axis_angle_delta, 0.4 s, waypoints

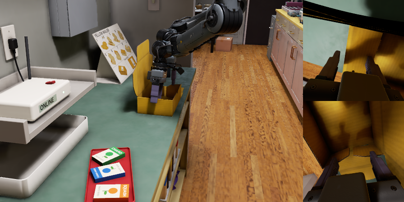R 316 -113 880, 1 0 -100, 100 -9 1, 75. L 316 93 865, 7 25 -96, -3 -97 -26, 62. Base. Camera 62 1352 1350, 20 -91 -36, -98 -21 0

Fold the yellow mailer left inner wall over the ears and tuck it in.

right position: -0.5 -0.1 -1.0; rotation: -0.10 0.95 0.31 0.8; gripper: 7.6
left position: -0.1 1.8 -2.3; rotation: 0.00 1.00 0.00 0.5; gripper: 6.2
